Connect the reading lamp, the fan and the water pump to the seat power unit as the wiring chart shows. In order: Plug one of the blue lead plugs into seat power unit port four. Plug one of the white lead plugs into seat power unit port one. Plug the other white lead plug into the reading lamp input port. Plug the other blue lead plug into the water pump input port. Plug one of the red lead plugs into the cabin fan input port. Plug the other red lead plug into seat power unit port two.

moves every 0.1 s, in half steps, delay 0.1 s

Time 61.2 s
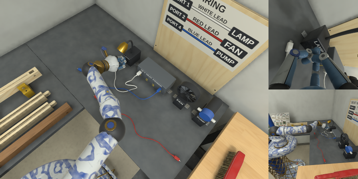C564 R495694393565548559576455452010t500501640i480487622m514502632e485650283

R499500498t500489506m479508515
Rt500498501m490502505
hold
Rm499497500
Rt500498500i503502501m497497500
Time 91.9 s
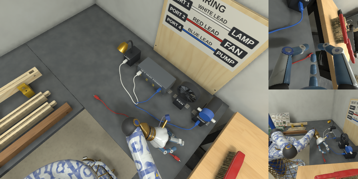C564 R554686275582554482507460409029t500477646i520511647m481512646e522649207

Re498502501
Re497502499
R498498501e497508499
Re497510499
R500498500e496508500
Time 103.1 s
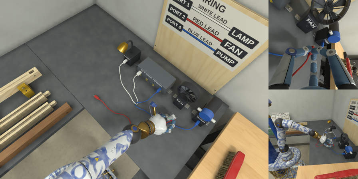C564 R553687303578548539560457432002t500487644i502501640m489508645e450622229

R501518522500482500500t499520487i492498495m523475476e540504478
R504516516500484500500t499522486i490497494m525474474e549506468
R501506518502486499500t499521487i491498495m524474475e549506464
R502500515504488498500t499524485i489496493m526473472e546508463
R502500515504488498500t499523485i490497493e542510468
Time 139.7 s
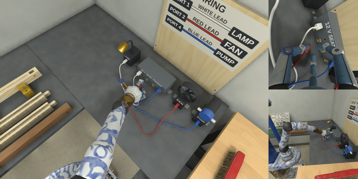C564 R517699352541557571589459482029t500477647i519511647m480512647e468629237

R495520503500508500500t500499500
R495520503500508500500
R496512502
R498506501500502500500
hold
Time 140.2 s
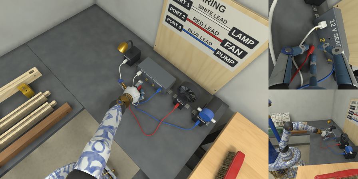C564 R516703352544557569588459477029t500478646i519511647m481512646e467630240

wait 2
Rt500498501
Rm499499500
hold
Rt500497501
hold
Rt500500501i498499500m501498500
R502504499t500503501i496497500m503497500
R504506498t500504500
R504506498t500504500i496497500m503498500
R502506499t500504500i495498500m503498500
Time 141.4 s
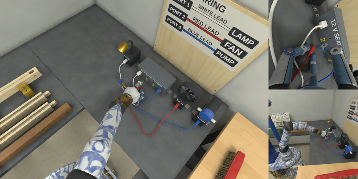C564 R516703352544557569588459477019t500483646i516509647m485510646e467630240

Rt500503501i496498500m503498501
Rt500502501m503497501
R503504501t500510496i486492492m513491493
R503504501t500520488i474485481m525483481
R503498501t500520488i477486483m525483481
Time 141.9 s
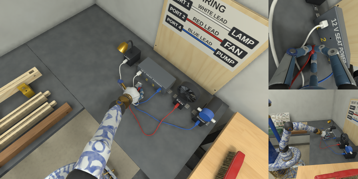C564 R516704352544557569588459477006t500488646i506504643m489510646e468630240

R502490499t500514493i486492491m518486488
Rt500512494i489494493m515488490
R500494500t500506497i496498498m508492495
Rt500505498i498499499m507493496
Rt500505498i499499500m505494497
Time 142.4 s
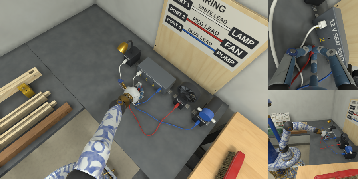C564 R517702352544557569588459477006t500487646i505503643m489510646e467630240

Ri498499499m506493496
R500496500500502500500t500511494i492496495m512490492
R500490500502504499500t500513493i489494493m515488490
R495478503506516494500
R495470507511528491500t500513494i489494493m516488490
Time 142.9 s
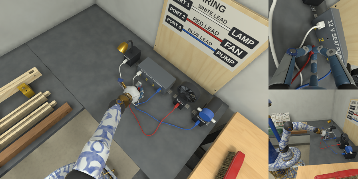C564 R517700352548556568587458472006t500487646i505502643m489509646e466629240

R497468515515530490500t500515493i488493492m517487489
R502474517513528491500t500516491i485492489m519486486
R505486513508518493500t500518490i484491488m521484485
R505494509504508495500
R505498504t500515492i487493491m517486488
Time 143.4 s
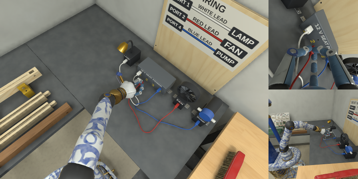C564 R518694355564546561577456453005t500488646i505502643m490510646e464631245

Rt500512494i491495494m513489491
Rt500511494
Ri491495495m513489492
hold
hold
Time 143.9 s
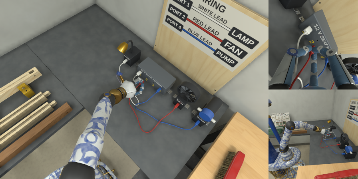C564 R518694356564546561576456453005t500488646i505502644m489510646e464631245

hold
Rt500516491i486492489m519485486
Rt500519490i483491487m522484484
Rt500519489
Rm522484483
Ri483490487
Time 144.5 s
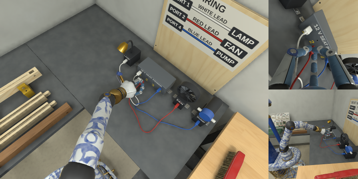C564 R518695356564546561576456453005t500488646i504502643m490510646e464631245

hold
hold
R502498504502502499500
R503498505503502496500
R506498511506502494500
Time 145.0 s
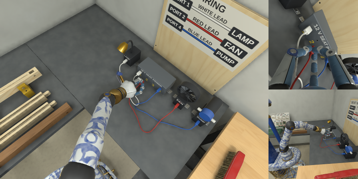C564 R518694356565545561576456452004t500488646i504502643m490510646e465631246

R509496516510502490500
R511496517510504490500
R510500515510502492500t500520488i482490485m522482482
R510502510t500518489i483490487m521483484
R511504508
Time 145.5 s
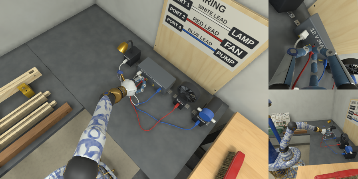C564 R520694360569536563572454447004t500488646i504502643m490510646e467634250

R510502506
R508502507
R506502506
Rt500517490i485492488m519483484
R501500502t500497502i509505506m495497502
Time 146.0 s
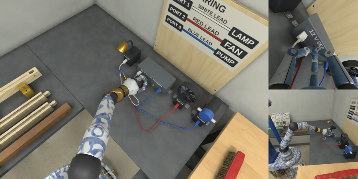C564 R523695362569535563572454447000t500491644i499500640m495509644e468635251

Rt500499500i504502503m499494499
Rt500511494i492495495m512486491
Rt500502501i507504505m500496501
Rt500501501i507505505m498499501
Rt500497501i511507505m495501501
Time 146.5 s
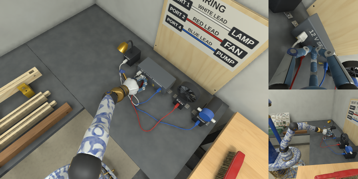C564 R523695362569535563572454447001t500488647i502500643m491507647e468635251

Rt500492500i513508503m492503500
Rt500489500i513507501m490505500
Rt500491500
Rt500494499
Rt500496499
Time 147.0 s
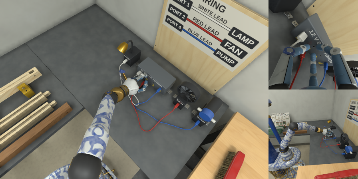C564 R523694362569535563572454447027t500478647i518510647m481511646e468635251

Ri501501500
Rt500498500
R495498496
R487496489t500499501
R474492478
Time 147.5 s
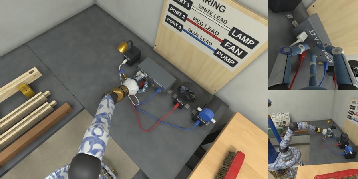C564 R522694361569535563572454447031t500475646i520511647m480511646e467634250

R465488469t500500501
R460488465t500501500
R464488467t500502500
R477492479
R490496490
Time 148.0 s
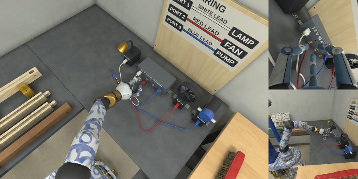C564 R513691353569535563572454447030t500477647i520511647m480511646e461629244

R496500497
R497498499
R499498498
hold
hold
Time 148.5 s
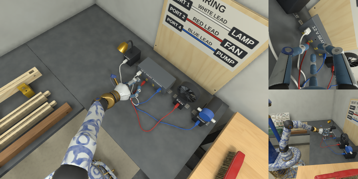C564 R512691352569535563572454447030t500477647i520511647m480511646e460629243

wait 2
R494494494
R485484485
R467464470
R454450459
R460456465
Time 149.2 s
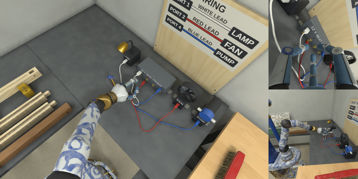C564 R506685347569535563572455447030t500477647i520511647m480511646e453624236

R477474479
R492490493
R496494497
hold
hold
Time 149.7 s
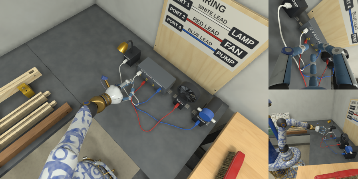C564 R503681344569535563572455447030t500477647i520511647m480511646e449623233

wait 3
R505506502496496502500
R514514504493490504500
R530528509489482509500
R544540514483474514500
R550548516479470516500
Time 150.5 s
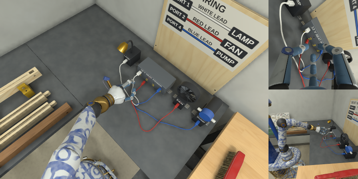C564 R507686346562542566578455457030t500477647i520511647m480511646e453624233

R549546514479468516500e556516510
R536532512485476510500e555516504
R524516507492486507500
R509508504497492504500
R505502502499496503500
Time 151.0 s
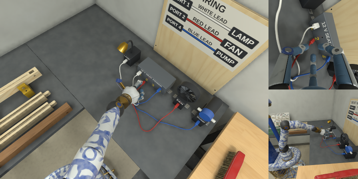C564 R516695349543557570589459479030t500477647i520511647m480511646e464627235

hold
hold
hold
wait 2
R502502504
R504506511500504500500
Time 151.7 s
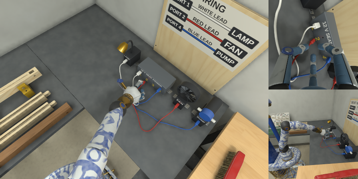C564 R516695349542557570589459480030t500477647i520511647m480511646e465627235

R513514527500510500500
R521518541500512500500
R521522541500512500500
R517522534500508500500
R513520523
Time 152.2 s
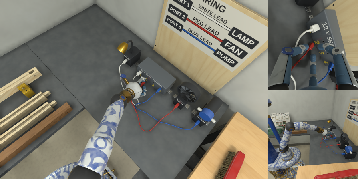C564 R520700358548558566587459473030t500477647i520511647m480511646e470633244

R510520515502502499500
R507512508
hold
R503504501
hold
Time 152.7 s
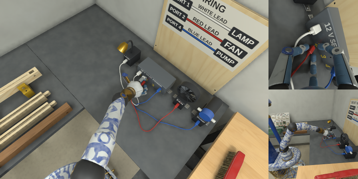C564 R522703360548557567587459472028t500478646i520511647m481511647e471634247

hold
Rt500498501
Rm499499501
hold
Rt500497501m498499501
hold
Rt500501501i497498500m501498501
R501506502t500504500i495497499m504497500
Rt500504500i495497500
R500506500t500505500i495497500m505496500
R500506500t500504501i496498500
Rt500499500i499499499m500499499
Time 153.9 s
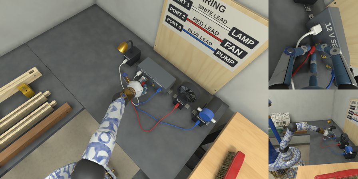C564 R522703360548557567587459472016t500484646i514508647m487509647e471634247

R502506499t500509496i486492493m513491493
Rt500517491i477487485m523484484
R502502499t500520489i475486482m526483481
R502496499t500518490i482490487m523483483
R502492499t500515491i485491489m521485485
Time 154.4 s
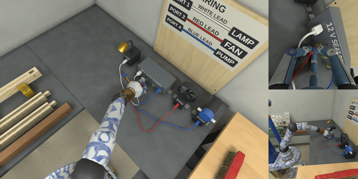C564 R521703360548557567587459472005t500488645i505503643m490509646e471634247

R501492497t500514493i488493492m519486487
Rt500508496i495497497m512490492
R500498500t500507497i496498498m510490494
Ri497498498m510491494
Rt500509496i495497497m512490493
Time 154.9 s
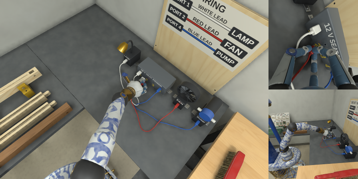C564 R522702360548557566587459472005t500487646i504502643m490509646e471634247

R497498499t500515492i488493492m518486487
R495496496i488493491m519485486
R489490488501502497500
R483482482503508496500m518486487
R478474480508516493500
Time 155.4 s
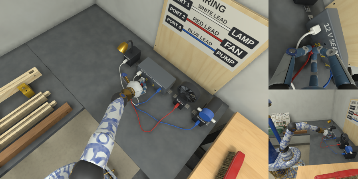C564 R520701358550556566586459471004t500487646i504502642m490509646e468632245

R481470483513524491500t500516492i487493491m519485486
R489472492512522489500
R501482502509518491500t500517490i485492489m522484484
R506490506506510494500t500516491i487493490m520485485
R503496505t500513493i490494493m517486488
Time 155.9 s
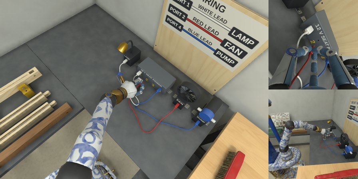C564 R518694356564546561577456453004t500487646i504502642m491509646e463631246

hold
R501500502
hold
Rm516486489
hold
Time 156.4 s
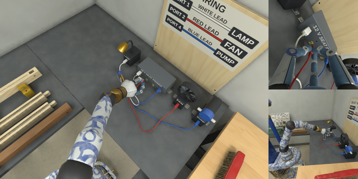C564 R518694357565545561576456453004t500487646i504502642m491509646e463631246

hold
hold
Rt500519489i483491487m523482482
Rt500521488i481489485m526481479
Rt500521487i481489484
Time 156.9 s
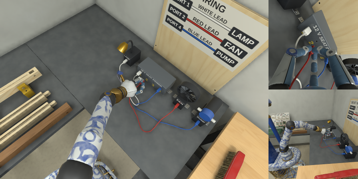C564 R518694357565545561576456453004t500487646i503502642m491509646e463631246

hold
hold
hold
R501500502
R502500504504502498500
R507498508506502494500
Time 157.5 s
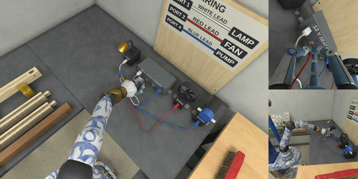C564 R519694357565545561576456452003t500488645i503502642m491510646e463631247

R507496512509502491500
R509496513509502491500
R509498511508502493500
R509502509
R511504508m525480479
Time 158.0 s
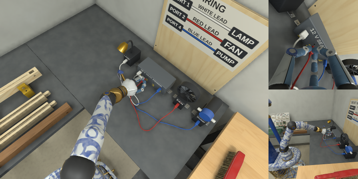C564 R521694360569537563572454448003t500488645i503502642m491510646e465633250

R511502508
R511502508
R509504509t500522486i480488482m526479476
R510504510t500525484i477487478m529477472
R511504512t500528481i474485474m532475467
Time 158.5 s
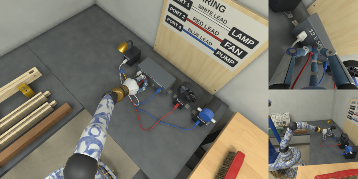C564 R523694361569537563572454448003t500488645i503502642m491510646e466634251

R514506513t500529480i473484473m534475465
R513506511i474485475m533474466
R508506507t500524483i484489484m525477472
R502500499t500517488i503502509m510484487
R495498496t500512493i511507517m501491499
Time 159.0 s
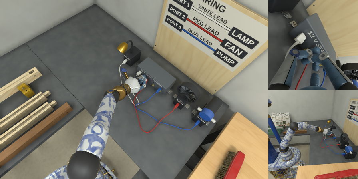C564 R525695363569537563572454448013t500501638i477486617m516500628e467635253

R495498496t500489508i531518529m476505518
Rt500487508i528518523m478509516
Rt500488507i527519522
Rt500499501i517512514m491500505
Rt500502499i515508510m496499501
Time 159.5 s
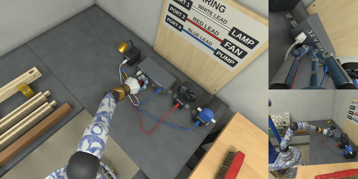C564 R524694363569537563572454448002t500489648i495498638m496511646e467635252

Rt500497498i517509507m493499500
Rt500489499i521510506m490502499
Rt500489499i517509503m489502499
Rt500490500m491501500
hold
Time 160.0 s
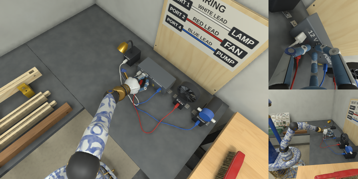C564 R524694363569537563572454448023t500480647i516509646m484512646e467635252

Rt500496500i504502501
Ri504502501
R499498498
R495498496i504503502
R483496486
R469492474t500501500i501501501
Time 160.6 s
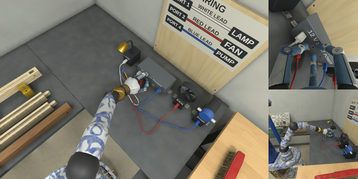C564 R523694362569537563572454448032t500475646i521512647m481512647e466634251

R462486464i499499499
R462486464t500502500
R468490472
R482494485
R492498493
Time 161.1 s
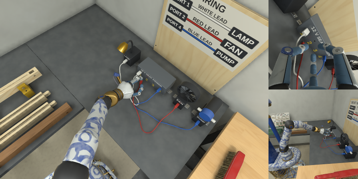C564 R515692354568537563572454448030t500477646i520512646m481512647e459629245

R496498497
hold
hold
hold
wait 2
R493492492
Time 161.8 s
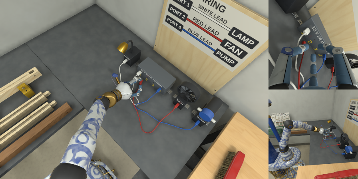C564 R514691353569537563572454448030t500477646i520512646m481512647e459629244

R485482485
R467464470
R454452459
R459458463
R477476479
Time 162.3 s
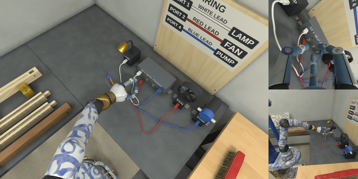C564 R506683346569537563572454448030t500477646i520512646m481512647e450624235

R492490493
R498494496
hold
hold
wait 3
R503502501498496501500
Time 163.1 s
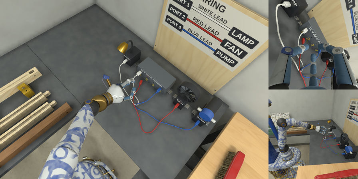C564 R505681345569537563572454448030t500477646i520512646m481512647e449623234

R508508502496490502500
R519518505491478505500
R530530509488464507500
R537536509484456509500
R539540508482452510500
